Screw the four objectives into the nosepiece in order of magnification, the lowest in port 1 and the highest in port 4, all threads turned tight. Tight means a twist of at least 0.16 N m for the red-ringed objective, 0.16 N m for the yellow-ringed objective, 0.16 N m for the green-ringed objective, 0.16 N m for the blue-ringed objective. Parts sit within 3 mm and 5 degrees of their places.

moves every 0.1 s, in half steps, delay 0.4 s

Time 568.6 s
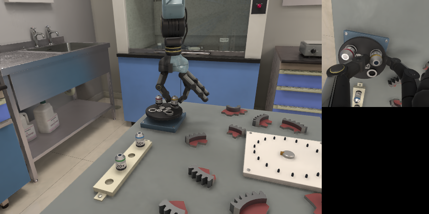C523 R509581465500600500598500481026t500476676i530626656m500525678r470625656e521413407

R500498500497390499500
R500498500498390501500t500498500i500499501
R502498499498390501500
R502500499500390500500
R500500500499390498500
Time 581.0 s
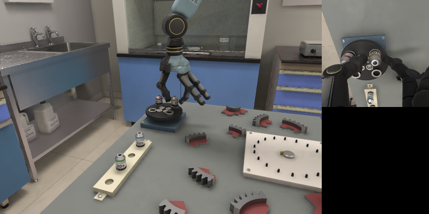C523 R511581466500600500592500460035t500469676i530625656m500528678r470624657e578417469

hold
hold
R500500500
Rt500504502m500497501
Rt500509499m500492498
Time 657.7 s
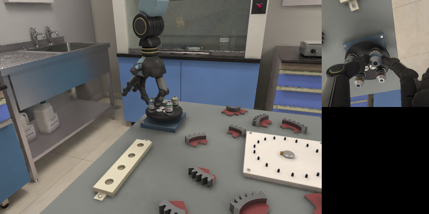C523 R488579455500600500436500576021t500477675i530626656m500521677r470626655e530409420

R501500502502612499500
R498500501502612499500
R499500503502610499500
R499500503503608501500
R499500503503606501500
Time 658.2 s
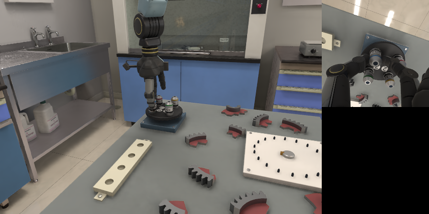C523 R488580455500600500530500595021t500477675i530626656m500521677r470626655e522411407

R499500503501604502500
R499500503501598502500e485518465
R499500503503586501500e489514476
R499500503502570499500
R499500503500540500500
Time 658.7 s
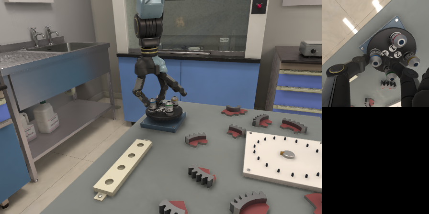C523 R488580454500600500596500528021t500477675i530626656m500522677r470626655e516417394

hold
hold
Rt500526488m500459478
R501500502502494499500t500513495m500479492
R501498502502492499500t500499500m500499500
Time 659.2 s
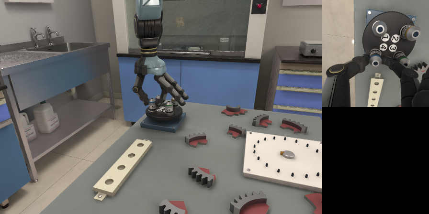C523 R488580454500600500595500470021t500477675i530626656m500522677r470626655e514420390

R501496502500490500500m500500501
R501496502500488500500m500500499
R501496502500480500500t500500499m500499499
R500496500500466500500t500499500m500500499
R502496499498440501500t500496500m500502500
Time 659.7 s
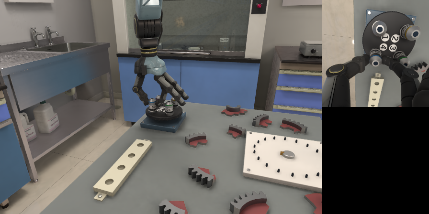C523 R488580454500600500596500471023t500476675i530626656m500523678r470626655e514420390

R501496497498414501500t500496500
R500496500499400498500
R500496500499396498500m500502500r500499501
R500498500497394499500t500499501i500499501
R501498502498392501500t500499501
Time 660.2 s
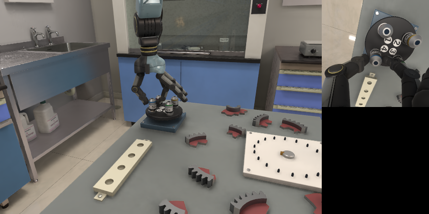C523 R488579455500600500600500498028t500474675i530626656m500526678r470626655e515417393

R501500502498390501500r500499501
R501500497497390499500
R499500498499390498500
R500500500499390498500
R502500499498390501500
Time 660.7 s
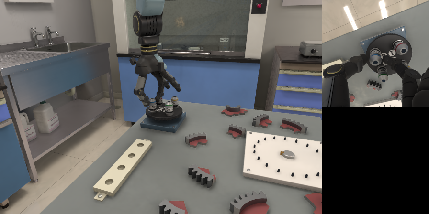C523 R488578455500600500553500585035t500470676i530625656m500528678r470625656e523410408

R501500502498390501500
R503500501497390499500
R500500500499390498500
R500498500498390501500
R500500500498390501500
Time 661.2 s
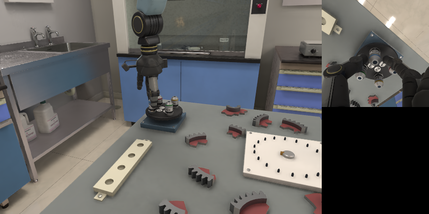C523 R488578455500600500458500591035t500470676i530625657m500528678r470625657e530407420

R501500502498390501500
R500500500499390498500
R499500498499390498500
R501500497498390501500
R503500501498392501500
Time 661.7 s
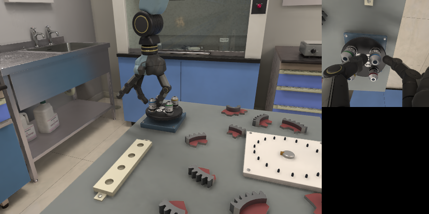C523 R488578455500600500403500524035t500470676i530625657m500528678r470625657e537407429

R503500501500392500500
R500500500500390500500
R499500498498390501500
R501500502498392501500
R501500502500394500500
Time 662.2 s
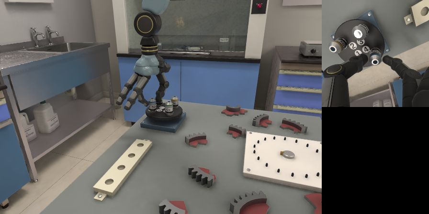C523 R488578456500600500427500432035t500470676i530625657m500528678r470625657e545409441

R500502500500396500500
R499502496500398500500
R502504499498400501500
R502504499498402501500
R500506500500406500500e539538541
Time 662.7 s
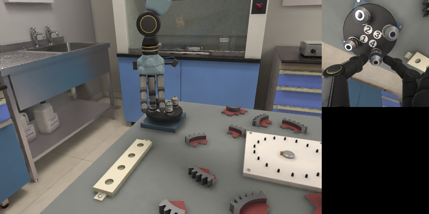C523 R488578456500600500525500403035t500470676i530625657m500528678r470625657e556415454

R499506496500416500500e541540540
R500504500500430500500
R501502502500454500500
R500500500500476500500
R499500498499490503500
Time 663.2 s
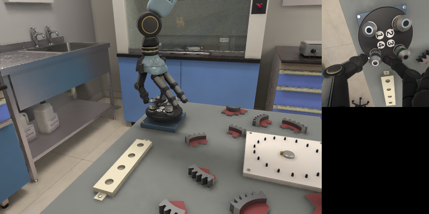C523 R489578456500600500587500451035t500470676i530625657m500528678r470625657e563421461

hold
R500500500500500500500
R499500498
hold
hold
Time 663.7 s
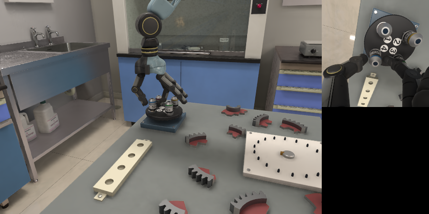C523 R489579456500600500599500487035t500470676i530625657m500528678r470625657e568425466

hold
hold
hold
Rt500506501m500497501
Rt500509499m500492498
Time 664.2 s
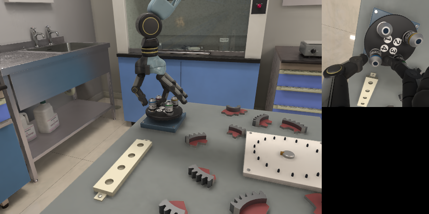C523 R489579456500600500599500487035t500470676i530625657m500528678r470625657e567425465

Rt500510499m500492498
Rt500511498m500492498
R502498499t500511497m500492497
hold
hold
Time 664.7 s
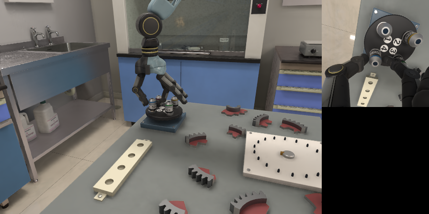C523 R489579456500600500599500487026t500474676i530625657m500524678r470625657e567425465

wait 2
R503498501500528500500
R504498500500558500500
R504498500500580500500e464468467
R504498499500590500500
R504498499499596498500
R504498499499600498500
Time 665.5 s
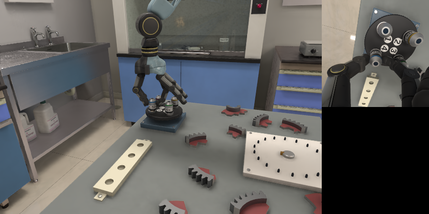C523 R488579456500600500597500475024t500476676i530625657m500524677r470625657e566424464

R506498500501602497500
R506498498502604499500
R503498497500606500500
R503498497500608500500
R503498497499610498500
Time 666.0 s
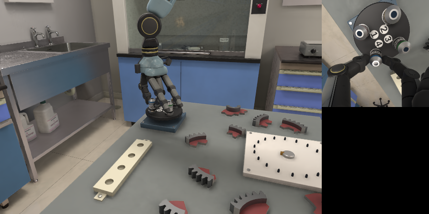C523 R488579456499600500548500412024t500476676i530625657m500524677r470625657e556416455

R501498497499610498500
R500498496500610500500
R500498496502610499500
R499498496502610499500
R499498496502610499500
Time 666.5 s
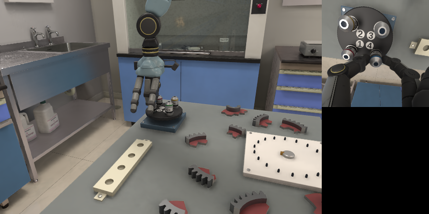C523 R489579456500600500456500410024t500477676i530625657m500524677r470625657e547411444

R499498498500610500500
R497498499500610500500
R497498499502610499500
R497498499502610499500
R498498501503610501500
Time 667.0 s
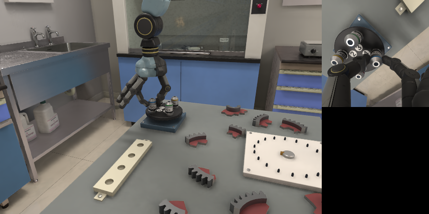C523 R489579455500600500403500476024t500477676i530625657m500525677r470625657e540409435

R498498501503608501500
R499498503502608499500
R499498503502608499500
R499498503503608501500
R500498504503608501500
